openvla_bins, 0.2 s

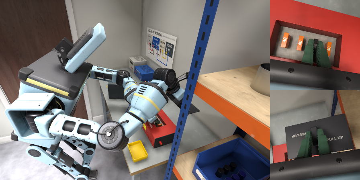R 245 55 719, 60 53 60, 35 50 -79, 13. L 147 205 941, 59 54 60, 36 50 -79, 8. Base. Camera 746, 2 -85 -52

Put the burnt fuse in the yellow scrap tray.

128 128 128 128 128 128 0 128 124 126 128 128 128 0 128 128 128
